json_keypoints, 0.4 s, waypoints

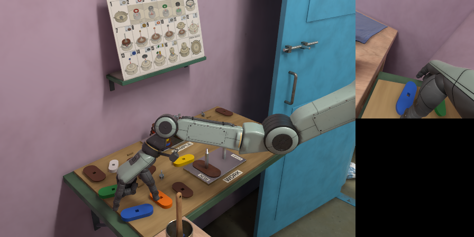R 491 669 63, -10 3 -99, 22 97 0, 78, tips 19 -10 148, 19 122 149, 8 52 90, -14 48 80. Base. Camera -264 983 777, 75 -47 -46, -54 -84 -2
{"arm": {"points": [503.2, 665.4, 182.5, 480.5, 620.8, 62.8, 502.3, 716.5, 63.3], "thumb": [19.3, -10.0, 148.0], "index": [19.4, 122.4, 149.1], "middle": [8.1, 52.2, 89.5], "ring": [-13.5, 48.5, 79.7]}, "base": [0.0, 0.0, 0.000]}

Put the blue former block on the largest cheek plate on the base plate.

{"arm": {"points": [502.6, 665.5, 160.3, 479.8, 620.9, 40.8, 501.7, 716.6, 41.2], "thumb": [19.1, -10.0, 148.0], "index": [19.4, 122.8, 149.0], "middle": [8.2, 52.2, 89.6], "ring": [-13.6, 48.5, 79.0]}}
